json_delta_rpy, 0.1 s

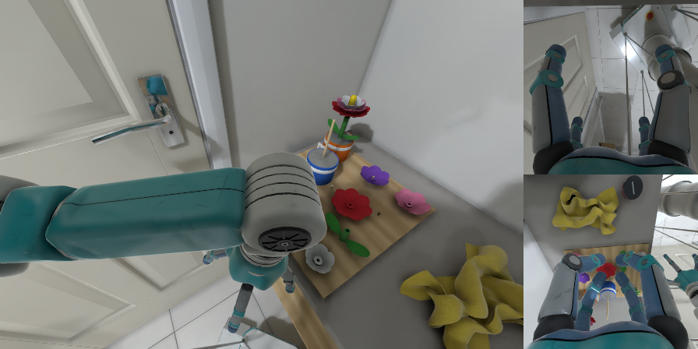R 325 -229 303, 1 0 -100, 0 100 0, 23, tips 0 -19 123, 18 0 123, 0 18 123, -18 0 123. L 247 83 74, -3 18 -98, 8 -98 -19, 126, tips 0 73 123, 73 0 123, 0 -73 123, -73 0 123. Base. Head 19 46. Camera 150 26 428, 65 23 -72, 33 -94 0

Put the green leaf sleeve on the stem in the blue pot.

{"right": {"grip": 0.19}, "base": {"forward": 5.9, "left": -2.0, "turn_left": 3.6}}
